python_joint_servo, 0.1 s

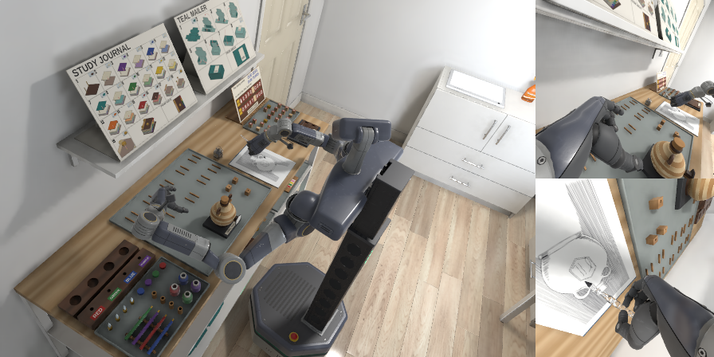R joints 47 64 -72 101 52 -73 -69, 573 -184 78, 71 -35 -62, 3 89 -46, 0, tips 19 35 107, 20 55 108, 7 44 64, -10 43 57, -22 41 52. L joints 71 79 -50 52 122 -101 -13, 476 409 245, -17 -76 -63, -93 33 -14, 59, tips 15 3 124, 15 -97 126, 6 -44 74, -10 -41 66, -21 -40 59. Torso joints 473. Base. Camera -193 1053 1321, 33 -63 -70, -80 -58 15
right.servo_j([0.824, 1.120, -1.265, 1.756, 0.911, -1.277, -1.203])
right.gripper.move(0.000)
right.move_thumb(0.019, 0.035, 0.107)
right.move_index(0.020, 0.055, 0.108)
right.move_middle(0.007, 0.044, 0.064)
right.move_ring(-0.010, 0.043, 0.057)
right.move_little(-0.022, 0.041, 0.052)
left.servo_j([1.232, 1.381, -0.872, 0.914, 2.132, -1.759, -0.225])
left.gripper.move(0.059)
left.move_thumb(0.015, 0.003, 0.124)
left.move_index(0.015, -0.097, 0.126)
left.move_middle(0.006, -0.044, 0.074)
left.move_ring(-0.010, -0.041, 0.066)
left.move_little(-0.021, -0.040, 0.059)
torso.move(0.473)
base.move(0.000, 0.000, 0.000)

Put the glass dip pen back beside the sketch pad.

right.servo_j([0.809, 1.132, -1.255, 1.740, 0.919, -1.278, -1.206])
right.gripper.move(0.001)
right.move_thumb(0.020, 0.039, 0.105)
right.move_index(0.020, 0.052, 0.106)
right.move_middle(0.007, 0.045, 0.065)
right.move_little(-0.021, 0.041, 0.052)
left.servo_j([1.233, 1.380, -0.872, 0.915, 2.132, -1.759, -0.224])
left.move_thumb(0.015, 0.004, 0.125)
left.move_ring(-0.010, -0.040, 0.065)
